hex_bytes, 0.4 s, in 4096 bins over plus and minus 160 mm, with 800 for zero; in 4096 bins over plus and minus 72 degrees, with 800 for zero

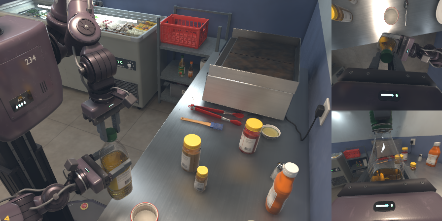R -143 586 517, 70 0 71, 71 0 -70, 78. L -153 476 505, -1 100 0, -63 -1 -78, 36. Camera 1693, 0 62 79, 100 -1 0

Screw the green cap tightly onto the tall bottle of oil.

7FC80680B80080080055A8077F9803807808801C3F
